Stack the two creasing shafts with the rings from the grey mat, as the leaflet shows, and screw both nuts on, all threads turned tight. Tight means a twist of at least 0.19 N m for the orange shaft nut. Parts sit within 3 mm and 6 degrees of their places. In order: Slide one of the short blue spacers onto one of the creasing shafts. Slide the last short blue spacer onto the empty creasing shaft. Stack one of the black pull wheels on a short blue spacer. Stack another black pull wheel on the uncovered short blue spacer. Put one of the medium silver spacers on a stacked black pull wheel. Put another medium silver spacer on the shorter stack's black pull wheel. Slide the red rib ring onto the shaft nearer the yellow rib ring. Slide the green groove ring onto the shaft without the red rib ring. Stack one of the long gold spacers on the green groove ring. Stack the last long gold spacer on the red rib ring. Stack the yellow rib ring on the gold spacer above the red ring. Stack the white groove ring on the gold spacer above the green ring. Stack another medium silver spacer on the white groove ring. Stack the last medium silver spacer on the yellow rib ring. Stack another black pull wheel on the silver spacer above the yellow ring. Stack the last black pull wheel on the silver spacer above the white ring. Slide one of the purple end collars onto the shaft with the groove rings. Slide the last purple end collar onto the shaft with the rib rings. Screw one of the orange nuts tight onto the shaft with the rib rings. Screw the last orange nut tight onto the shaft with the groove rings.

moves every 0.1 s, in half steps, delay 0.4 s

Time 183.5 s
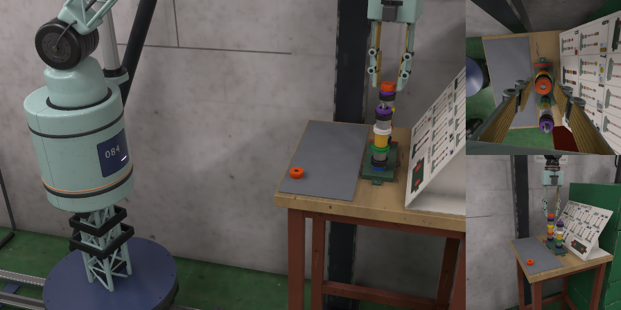C530 R594647592499600500586500449051e489513615

R500500500500504500500
R500500500500534500491
R500500500500566500500
R500500500499580498500
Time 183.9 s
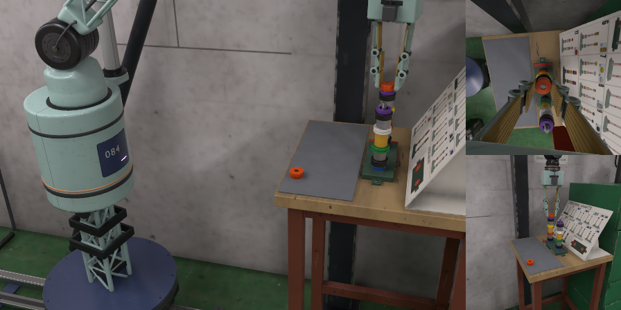C530 R594647592499600500586500449037e489513615

R500500500499580498500
R500500500500580500500
R500500500500582500500
R500500500500580500500
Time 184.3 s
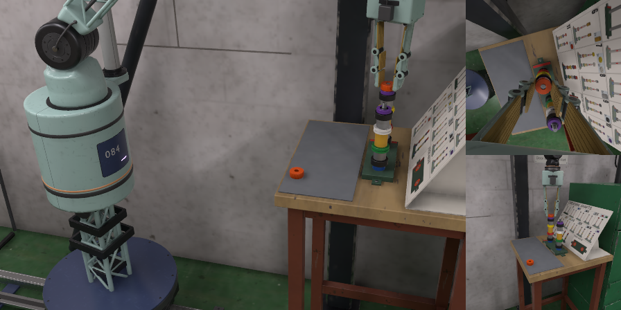C530 R594647592499600500565500424037e489512615

R500500500500580500500
R500500500500580500500
R502500499500582500500
R502500499500582500500
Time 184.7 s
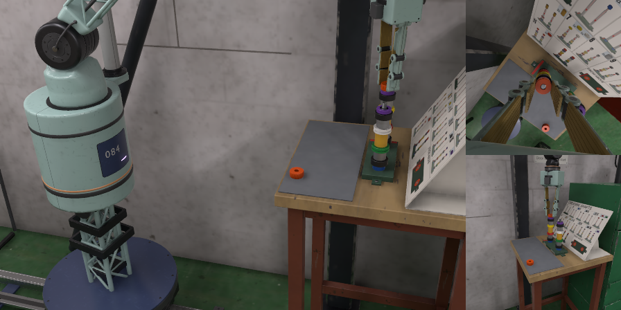C530 R593647592500600500508500400037e489512615

R502500499500580500500
R502500499500580500500
R502500499500582500500
R500500500500584500500
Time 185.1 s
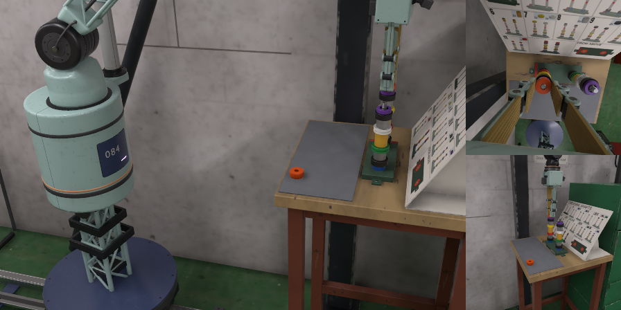C530 R594647592500600500449500414037e489512615

R500500500500584500500
R500500500501582497500
R500500500499578498500
R500500500500548500500
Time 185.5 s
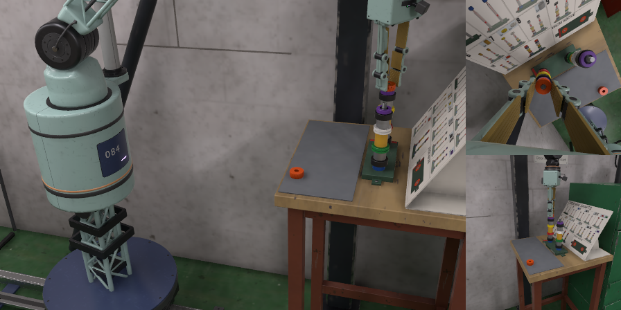C530 R594647592500600500409500459037e490513615

R502500499499518503500
R500502500501502497500
hold
hold
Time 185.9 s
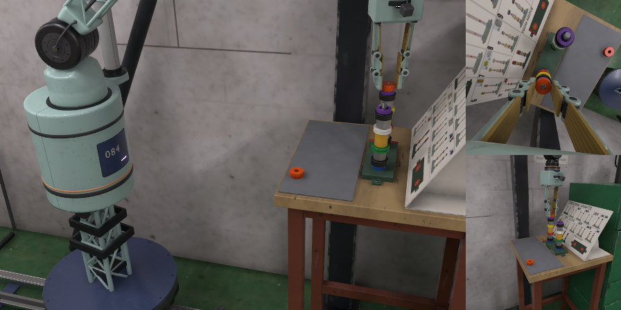C530 R593646592501600500401501515036e490513615

R501502502500500500517
hold
hold
hold
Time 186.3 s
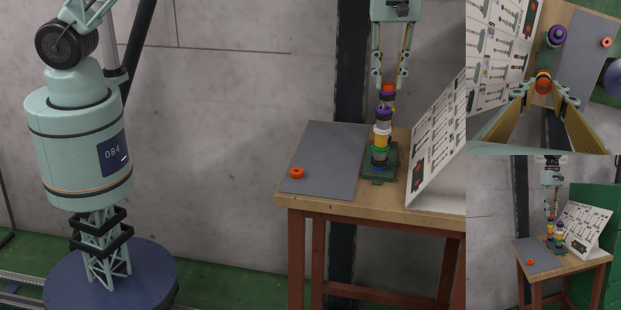C530 R594646592500600500402500518036e489512615

R499498496
R495496475
R489494452500498500500
R475500442500488500500
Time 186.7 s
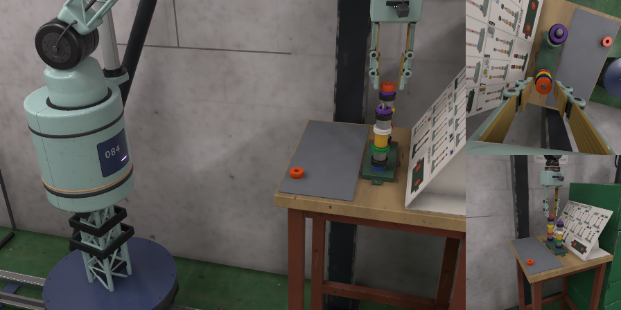C530 R594647592500600500402500518053e489512615

R464510447500476500500
R453522460500468500500
R446530471500464500500
R443532481498462501500
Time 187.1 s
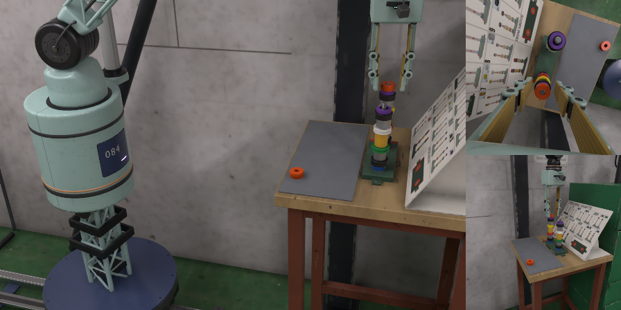C530 R592646585500600500401500517053e487512611

R443532484498462501500
R444534485498462501500
R443536484498464501500
R441534485499464503500
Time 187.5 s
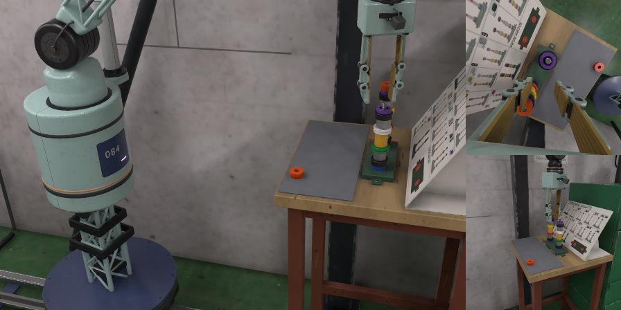C530 R583651578501600501400501495053e484509607

R444534485499464503500
R445534487499464503500
R444534485501464502500
R443534484500462500500
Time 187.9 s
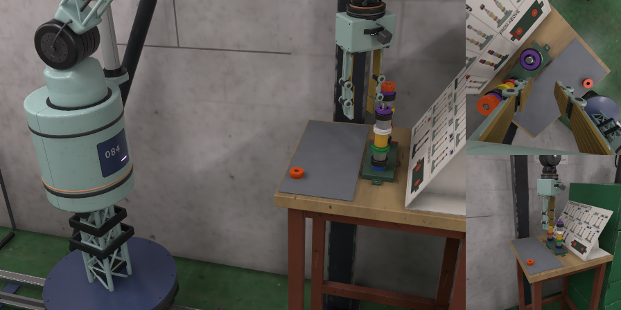C530 R570658574501600500406501467053e479505605

R443534484498462501500
R442534486499464503500
R444534485499464503500
R444536485499464503500
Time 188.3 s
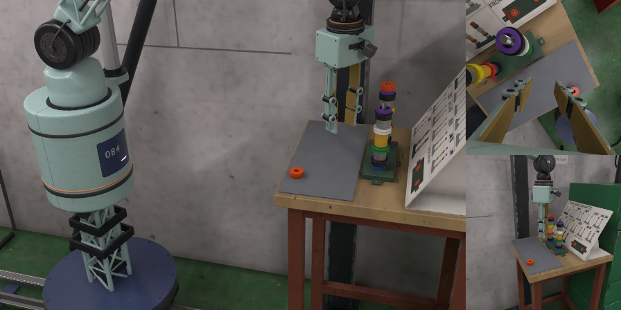C530 R556667571501600500421501439053e474502601

R445534487498464501500
R447532486500466500500
R449528486501468502500
R460524488499476503500
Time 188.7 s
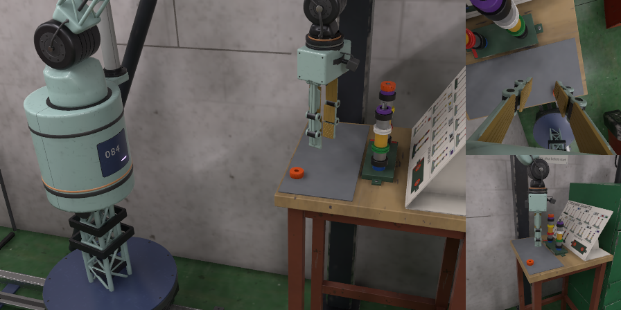C530 R544675567501600500441501419053e472501598

R473518492499486503500
R486508497
hold
R500500500498500501500
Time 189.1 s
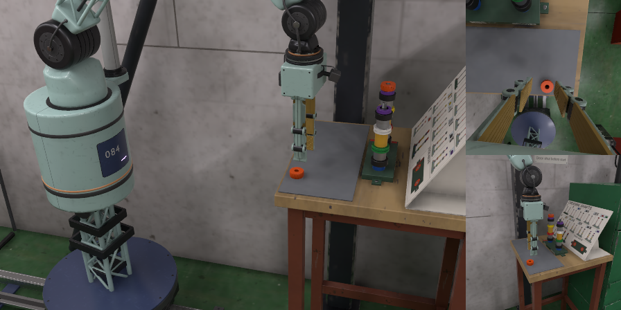C530 R533681565501600501464501407053e470501594

R500500500
hold
R500504500
R498516501
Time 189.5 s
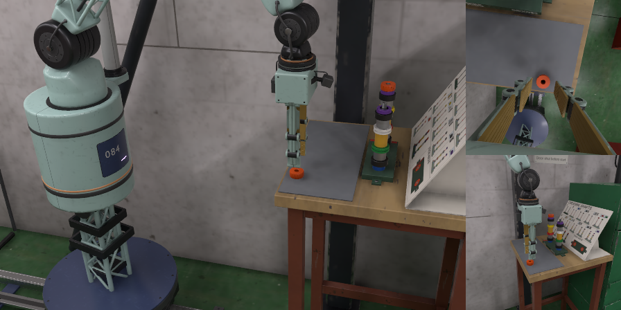C530 R530683564500600500468500405053e470501594

R498532501
R500540500
R500538500
R500528500
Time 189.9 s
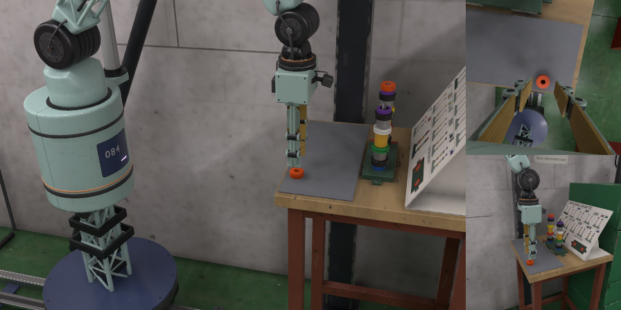C530 R530684564500600500468500405053e470502593

R498518501
hold
hold
hold
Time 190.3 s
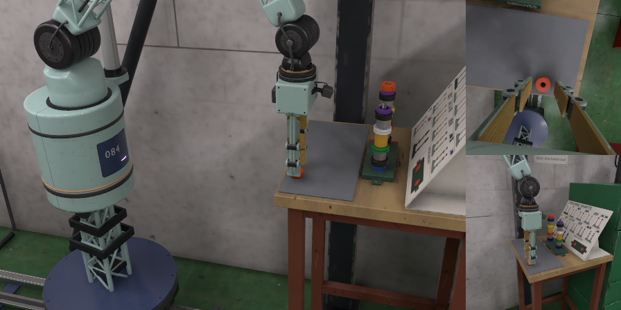C530 R530691564500600500468500405053e474506591

R502500499500500500476
hold
hold
hold
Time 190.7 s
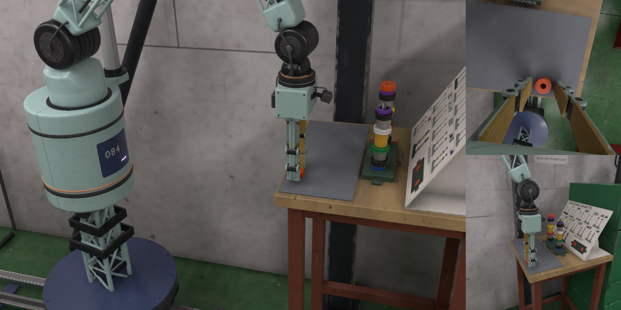C530 R530693564500600500468500405053e475507591

hold
hold
R500496500500500500492
R500474500
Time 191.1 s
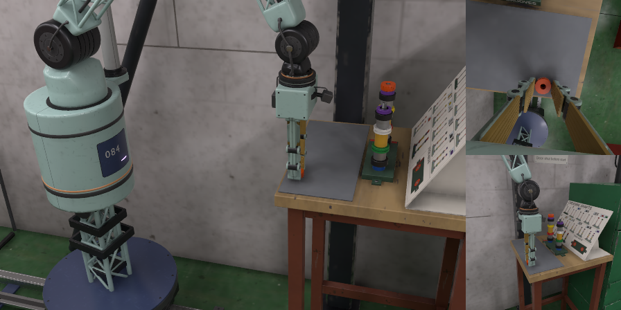C530 R530693564500600500468500405036e475507591

R503448501500498500500
R513424501500486500500
R527414501501472502500
R542412500501464502500
R552416498501462502500
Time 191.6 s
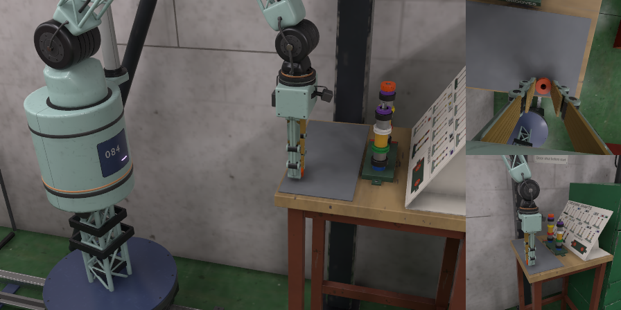C530 R530690564500600500468500405036e472504592

R558420499500462500500
R560422500500462500500
R560422500500462500500
R562424498502462499500
